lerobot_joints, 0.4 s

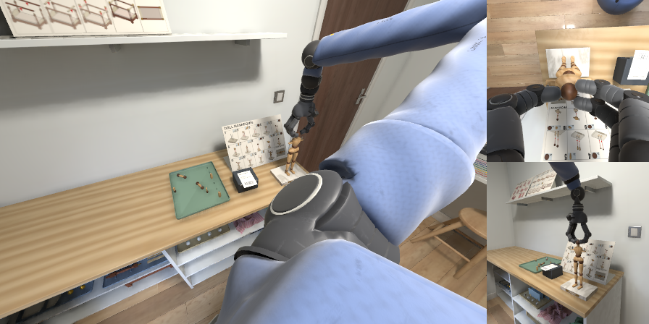R joints 40 128 -56 112 -70 22 35, 274 -850 290, 0 0 -100, 61 79 0, 19, tips 0 -22 158, 15 20 160, -15 20 160. Torso joints 720. Base. Head -56 40. Camera 98 -81 726, 43 -63 -64, -83 -56 0
{"j1.pos": 39.7, "j2.pos": 128.1, "j3.pos": -56.1, "j4.pos": 112.3, "j5.pos": -69.7, "j6.pos": 22.0, "j7.pos": 34.7, "grip.pos": 13, "thumb_x.pos": 0.0, "thumb_y.pos": -21.7, "thumb_z.pos": 158.2, "index_x.pos": 15.2, "index_y.pos": 20.0, "index_z.pos": 159.6, "middle_x.pos": -15.2, "middle_y.pos": 19.7, "middle_z.pos": 160.2, "t1.pos": 720.1, "forward.pos": 0.0, "left.pos": 0.0, "turn_left.pos": 0.0, "pan.pos": -56.2, "tilt.pos": 39.8}

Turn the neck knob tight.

{"j1.pos": 39.7, "j2.pos": 128.2, "j3.pos": -56.0, "j4.pos": 112.5, "j5.pos": -69.9, "j6.pos": 22.1, "j7.pos": 35.4, "grip.pos": 1, "thumb_x.pos": 0.0, "thumb_y.pos": -14.3, "thumb_z.pos": 154.9, "index_x.pos": 15.2, "index_y.pos": 13.5, "index_z.pos": 157.2, "middle_x.pos": -15.2, "middle_y.pos": 12.3, "middle_z.pos": 157.5, "t1.pos": 720.1, "forward.pos": 0.0, "left.pos": 0.0, "turn_left.pos": 0.0, "pan.pos": -56.1, "tilt.pos": 39.8}
